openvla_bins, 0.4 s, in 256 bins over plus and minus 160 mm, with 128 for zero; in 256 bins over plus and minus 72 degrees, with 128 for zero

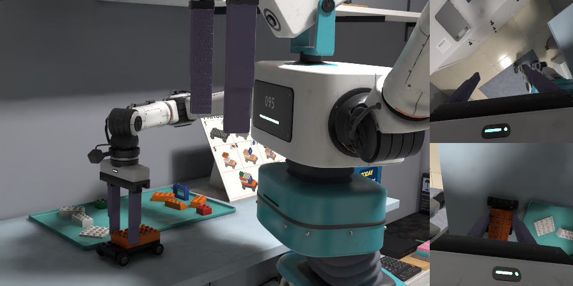R -208 208 1318, -3 98 18, -70 -15 70, 62. L 2 -34 610, -2 98 18, -27 -18 95, 128. Base. Camera 507, 2 -98 -18

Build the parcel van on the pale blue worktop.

128 128 128 128 128 128 148 128 128 128 128 128 128 255 128 128 128
